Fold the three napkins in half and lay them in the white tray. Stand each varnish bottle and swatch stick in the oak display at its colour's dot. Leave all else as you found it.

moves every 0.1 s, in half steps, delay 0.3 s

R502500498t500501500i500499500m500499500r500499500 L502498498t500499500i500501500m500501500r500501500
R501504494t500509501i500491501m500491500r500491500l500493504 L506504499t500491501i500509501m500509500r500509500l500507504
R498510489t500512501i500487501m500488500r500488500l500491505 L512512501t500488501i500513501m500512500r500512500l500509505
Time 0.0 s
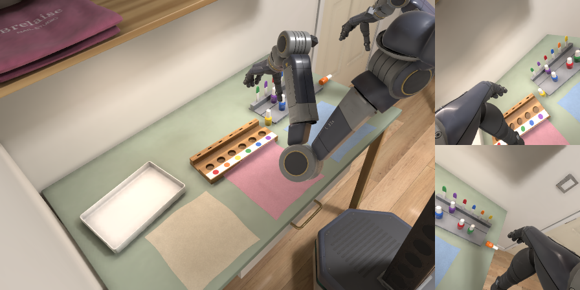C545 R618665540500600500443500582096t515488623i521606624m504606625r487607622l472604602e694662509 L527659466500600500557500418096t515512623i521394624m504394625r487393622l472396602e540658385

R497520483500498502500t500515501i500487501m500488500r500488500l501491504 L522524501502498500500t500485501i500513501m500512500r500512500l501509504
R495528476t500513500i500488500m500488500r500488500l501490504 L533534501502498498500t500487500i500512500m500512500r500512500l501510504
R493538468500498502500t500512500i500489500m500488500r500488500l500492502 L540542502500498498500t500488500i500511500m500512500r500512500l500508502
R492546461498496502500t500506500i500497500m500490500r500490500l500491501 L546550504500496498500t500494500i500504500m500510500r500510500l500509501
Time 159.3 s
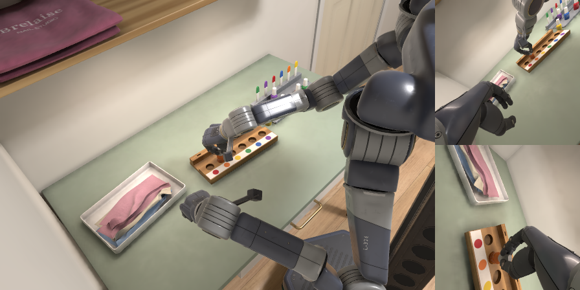C545 R485705446513594531405504530007t515532624i523551624m506557624r490543556l478541551e572662460 L478685365496600508547509412021t515472624i523435625m506435625r490460566l479461559e554664306

R504504501t500504499i500499500m501497499
R504506501t500499500i501501500m501501500
Rt500498500i500503500m500502500
Rt501497500i500505501m500503500
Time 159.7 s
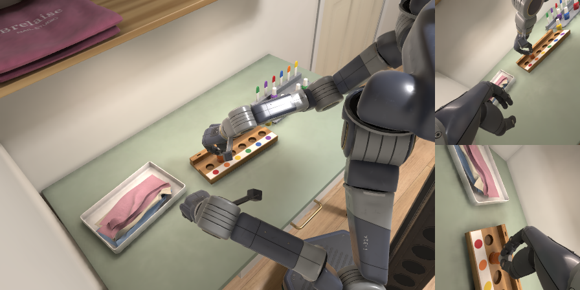C545 R484705446514594531405504530007t514532624i522550624m506557625r490543556l478541551e572662460 L478685365496600508547509412021t515472624i523435625m506435625r490460566l479461559e554664306

R504496501t501496500i500505501m500504500
R504490501t501491500i501516501m500511500r500498504l500500503
R502484500t500494500i501515500m500509500r500499503l500499503
R502478500i500512500r500498506l501498506
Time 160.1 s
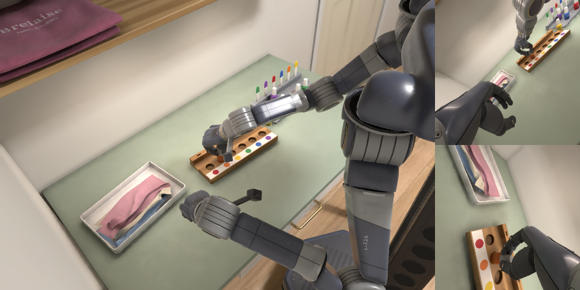C545 R485706446514594531405504530013t514529624i523554624m506561625r490543556l478541551e572663460 L478685365496600508547509412021t515472624i523435625m506435625r490460566l479461559e554664306

R502474500r500500504l500499503
R502472502r500500504l500500503
R502474502r500500502l500500502
R502478500r500500502
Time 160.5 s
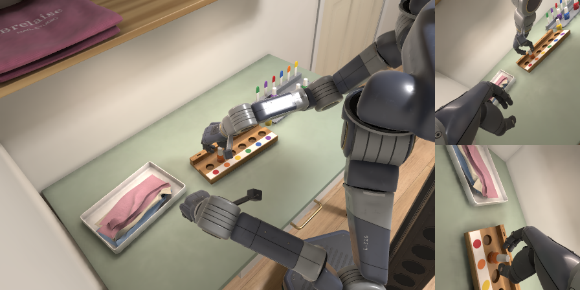C545 R485703446514594531405504530032t515523624i523570625m506570625r490541561l479540556e572662460 L478685365496600508547509412021t515472624i523435625m506435625r490460566l479461559e554664306

R504484501r500500502
R502488498l501500501
R502494500r500499501
hold
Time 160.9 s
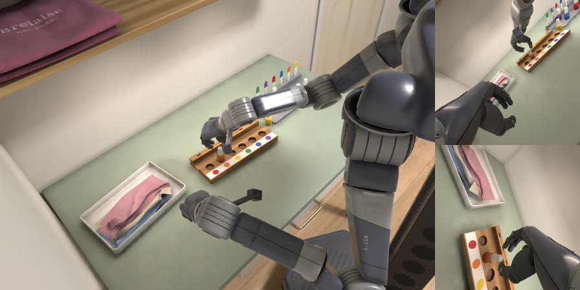C545 R485697446514594531405504530033t515522624i523570625m506570625r490541564l478540558e571661461 L478685365496600508547509412021t515472624i523435625m506435625r490460566l479461559e554664306

Rl500499501
hold
R504498501
R510498508498502502500e508502512
R521496519495504505500
R530494531492508507500
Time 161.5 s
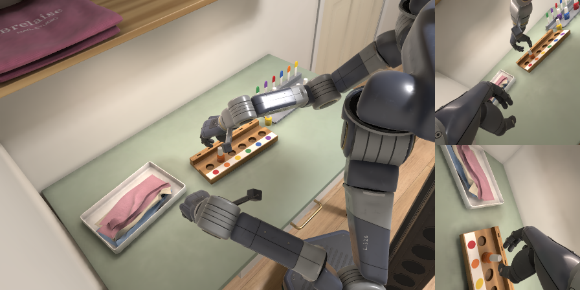C545 R485697446514594531405504530033t515522624i523570625m506570625r490540566l479539560e571661461 L478685365496600508547509412021t515472624i523435625m506435625r490460566l479461559e554664306

R538492541491512506500
R548492551486514507500
R555492559485516511500
R559492561485518511500
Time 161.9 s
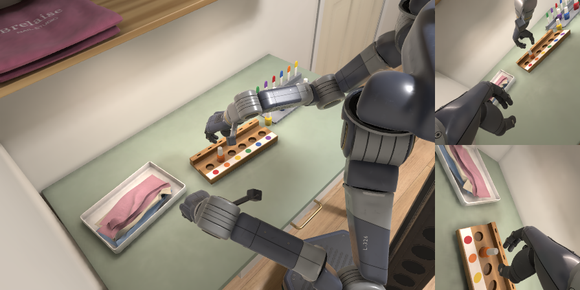C545 R489696451512596526406502534033t515522624i523570625m506570625r490540566l479539560e575663464 L478685365496600508547509412021t515472624i523435625m506435625r490460566l479461559e554664306

R559494561486516509500
R557498559488514508500
R557502559491512504500
R557504559493510503500e555518489
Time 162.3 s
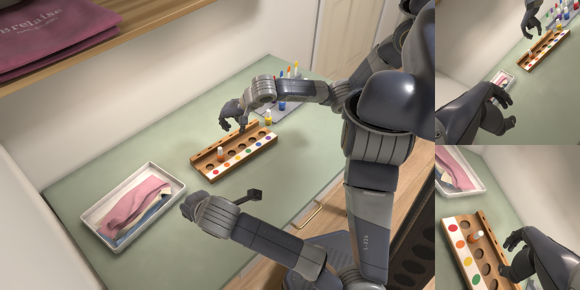C545 R501694464506599513411500545033t515522624i523570625m506570625r490540566l479539560e589671466 L478685365496600508547509412021t515472624i523435625m506435625r490460566l479461559e554664306

R557506559495510503500
R557506559497510503500
R557508559497510503500
R555508559495510503500
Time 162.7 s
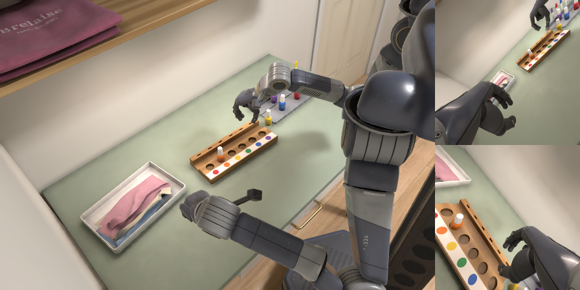C545 R513695476503600506415499553033t515522624i523570625m506570625r490540566l479539560e603676464 L478685365496600508547509412021t515472624i523435625m506435625r490460566l479461559e554664306

R555508559495508503500
R555512559496508501500
R550520554496508501500
R534536534498506502500
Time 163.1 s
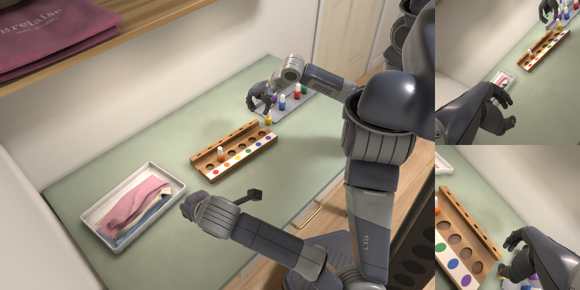C545 R524697490501600503419499559033t515522624i523570625m506570625r490540566l479539560e613679457 L478685365496600508547509412021t515472624i523435625m506435625r490460566l479461559e554664306

R517546514
R505540503
R502530500
R502516500
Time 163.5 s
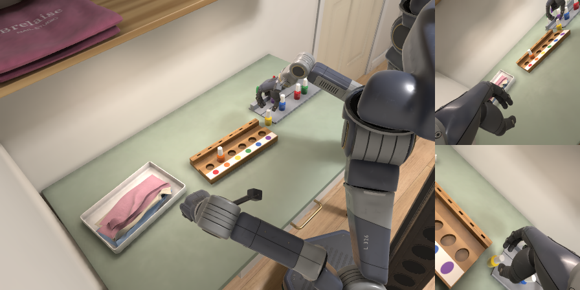C545 R533703499500600500422500563033t515522624i523570625m506570625r490540566l479539560e618681451 L478685365496600507547509412021t515472624i523435625m506435625r490460566l479461559e554664306

hold
hold
hold
hold
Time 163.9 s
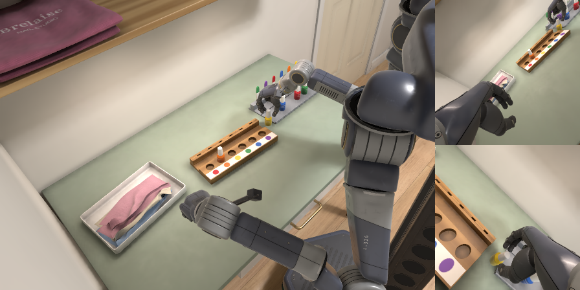C545 R533709499500600500422500563033t515522624i523570625m506570625r490540566l479539560e619681447 L478685365496600508547509412021t515472624i523435625m506435625r490460566l479461559e554664306

hold
R500498500
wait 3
R502498498t500504500i500497500m500496500
R503498497
Rt500504500i500497500m500496500
Rt500503500i500497500m500496500
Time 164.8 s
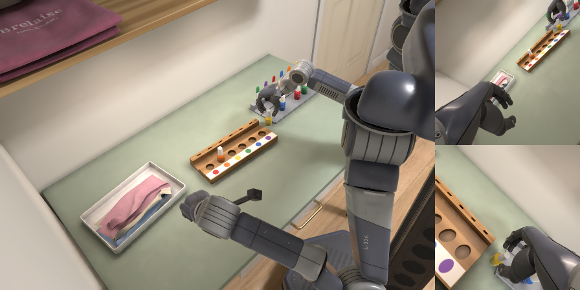C545 R533708499500600500422500563033t515523624i523570625m506570625r490540566l479539560e619681448 L478685365496600508547509412021t515472624i523435625m506435625r490460566l479461559e554664306

Rt500503500i500497500m500496500
Rt500503500i500497500m500496500
Rt500503500i500497500m500496500
Rt500503500i500497500m500496500
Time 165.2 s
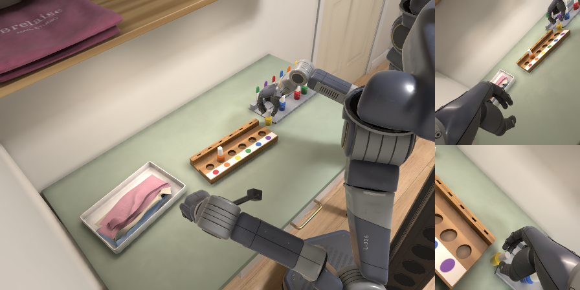C545 R533708499500600500422500563024t515527624i523567625m506565625r490540566l479539560e619681447 L478685365496600508547509412021t515472624i523435625m506435625r490460566l479461559e554664306

Rt500503500i500496500m500496500
Rt500504500m500496500
Rt500504500i500496500m500498500
Rt500499500i500496500m500501500
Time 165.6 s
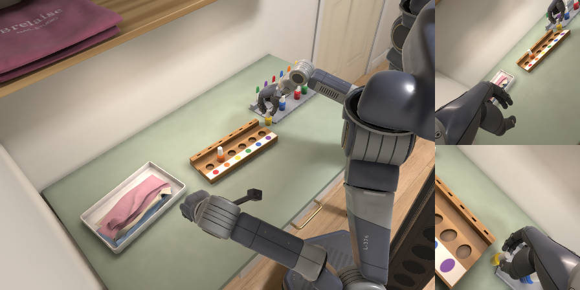C545 R533708499500600500422500563015t515531624i523562625m506559625r490540566l479539560e619681447 L478685365496600508547509412021t515472624i523435625m506435625r490460566l479461559e554664306

Ri500496500
Rt500505499i500500499m500497499
Rt501513497i500498499m500494498r500500498l500501498
Rr500500497l501500497
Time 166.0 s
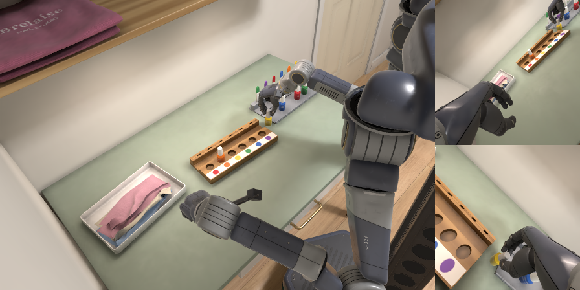C545 R533708499500600500422500563012t515531625i523558625m506559625r490540566l479539560e619681447 L478685365496600508547509412021t515472624i523435625m506435625r490460566l479461559e554664306

Rt501511497i499496499m499494498r500500497l501501497
Rt501511496i499494498m499493497r500500497l501501497
R502494498t501512496m499492497r500500497
R503484497i499494498r500500497l500500498
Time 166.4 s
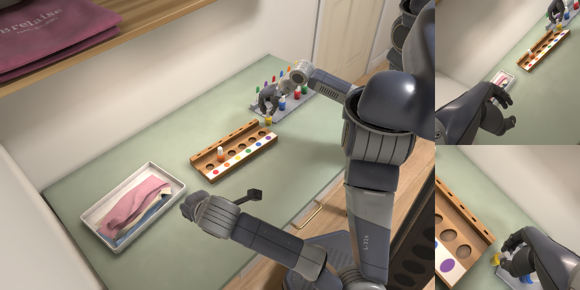C545 R533708499500600500422500563009t515534624i524559625m507558625r490540564l479539558e619681447 L478685365496600508547509412021t515472624i523435625m506435625r490460566l479461559e554664306

R501472494t501513496r500500497l500500498
R502460492l500500498
R495454483r500501497l500501498
R484456470500498500500l500501498
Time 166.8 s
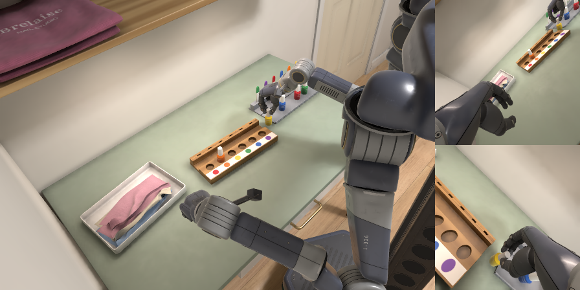C545 R533707498500600500422500563009t515534624i524558625m506558625r490540561l479540555e619681448 L478685365496600507547509412021t515472624i523435625m506435625r490460566l479461559e554664306

R469470461500496500500
R461486455r499501499l500501499
R457496450500496500500
R455498450500494502500e480494528
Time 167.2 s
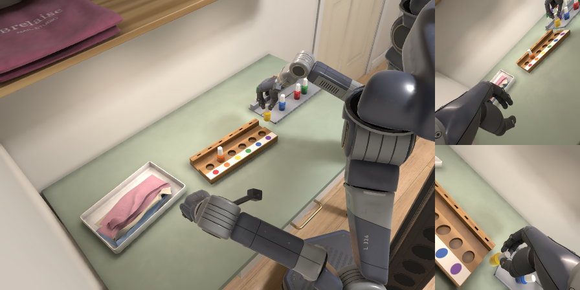C545 R530697493500600501422500562008t515534624i524558625m506558626r490541557l478541552e617680451 L478685365496600507547509412021t515472624i523435625m506435625r490460566l479461559e554664306

R455498450r500502499
R457498452500496500500
R457498450500494500500
R457498450
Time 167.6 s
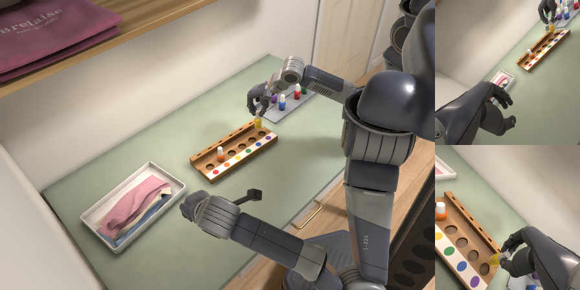C545 R520696482499600501420499560008t515534624i524558625m506558626r490542556l478542551e613679457 L478685365496600508547509412021t515472624i523435625m506435625r490460566l479461559e554664306

R455496450500496502500
R455496450500494502500
R457498452
R457500452500496500500
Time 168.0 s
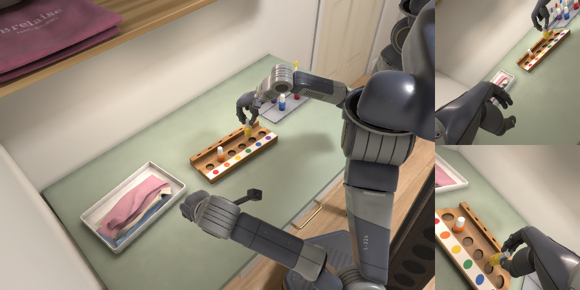C545 R512696472500600501418499558008t515534624i524558625m506558626r490543556l478542551e605677462 L478685365496600507547509412021t515472624i523435625m506435625r490460566l479461559e554664306

R462506457500496500500
R468514467
R478520479
R488518487t500513496i498493498m500492496
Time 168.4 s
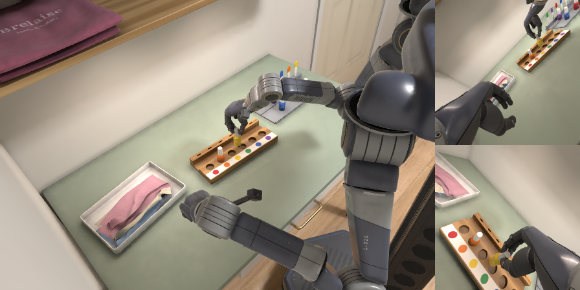C545 R500696460500600501416499554008t515534624i524558625m506558626r490543556l478542551e595674465 L478685365496600507547509412021t515472624i523435625m506435625r490460566l479461559e554664306

R495512495
R500504498
hold
hold
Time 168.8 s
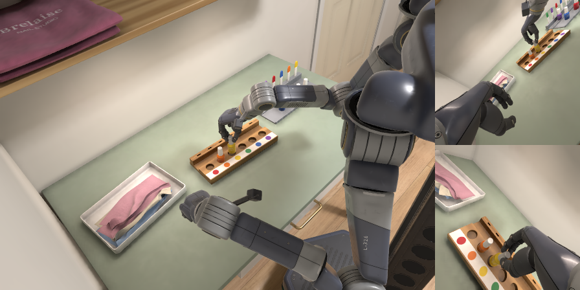C545 R495700456500600501416499554008t515534624i523558625m506557625r490543556l478542551e590672464 L478685365496600508547509412021t515472624i523435625m506435625r490460566l479461559e554664306

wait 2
R502500500500498502500
R504502499501500504500e505500505
R504504499503500505500e507502504
R504504499503500505500
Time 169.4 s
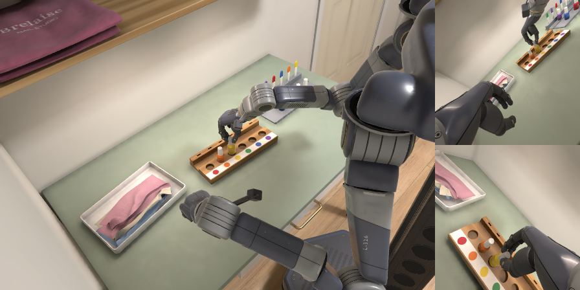C545 R495701455499600501416499554009t515534624i523558625m506557625r490543556l478542551e590672464 L478685365496600508547509412021t515472624i523435625m506435625r490460566l479461559e554664306

R504506499
R504508501
R502510502
R502510500
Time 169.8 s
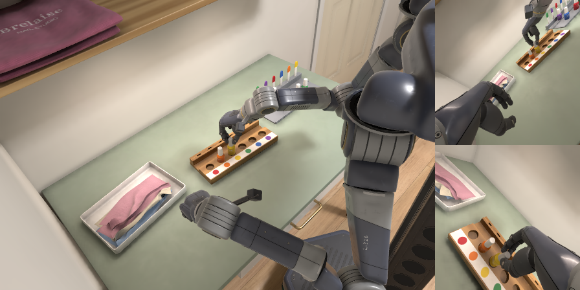C545 R496702455496600502416495554009t515534624i523558625m506557625r490543556l478542551e592673464 L478685365496600508547509412021t515472624i523435625m506435625r490460566l479461559e554664306

R502508498
R504506501
R504504501
R502502500
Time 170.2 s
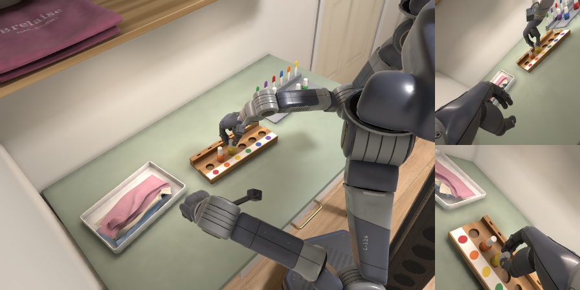C545 R496704455496600502416495554009t515534624i523558625m506557625r490543556l478542551e593673464 L478685365496600508547509412021t515472624i523435625m506435625r490460566l479461559e554664306

R502502500
Rm500492496
Rt501516495i499493497m500491496
Ri499492497
Rt500512496i499494498m499493497
Rt500504499i499498500m500498499
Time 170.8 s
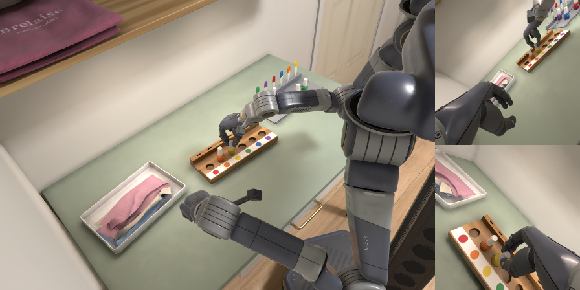C545 R496705455496600503416495554009t515534624i523558625m506557625r490543556l478542551e593674463 L478685365496600508547509412021t515472624i523435625m506435625r490460566l479461559e554664306

Rt500499500i500501500m500501500
Rt500498500i500502500m500502500
Rt500497500i500504500m500503500
Rt500496500i500504500m500504500
Rt500490500i500511500m500512500r500498504l501498502
Rt500493500i500509500m500510500l500499503
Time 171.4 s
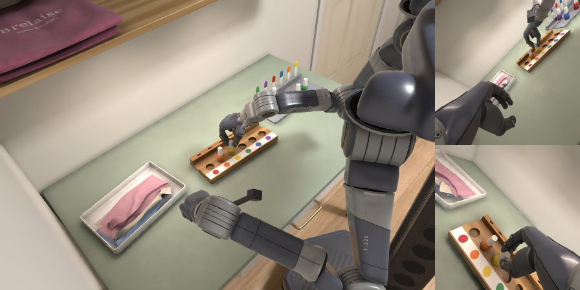C545 R496705455496600503416495554012t515532624i524559625m506559625r490543556l478542551e593674463 L478685365496600508547509412021t515472624i523435625m506435625r490460566l479461559e554664306

Rr500498507l500498505
Rt500499500r500500504l500500504
Rr500500502l500500502
R502496500r500500502l500500502
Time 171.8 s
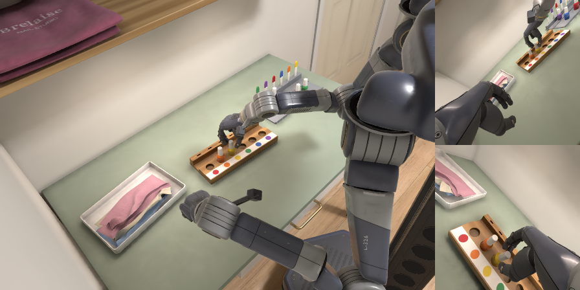C545 R496705455496600503416495554030t515524624i524569625m506569625r490541559l478540553e593674463 L478685365496600508547509412021t515472624i523435625m506435625r490460566l479461559e554664306

R502492500r500499503
R502486500r500500502
R502480500r500500502l501500501
R504476501
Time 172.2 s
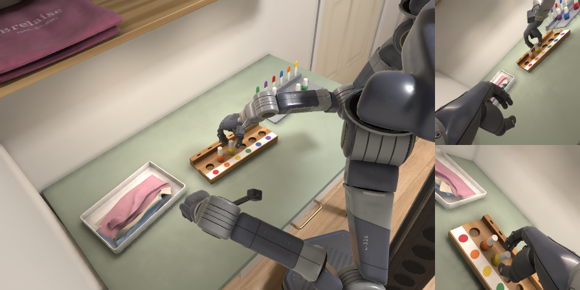C545 R496705455496600503416495554033t515523624i524571625m506571625r490541563l478540557e593674463 L478685365496600508547509412021t515472624i523435625m506435625r490460566l479461559e554664306

R504474501
R502476500l500499501
R502480500
R502484500
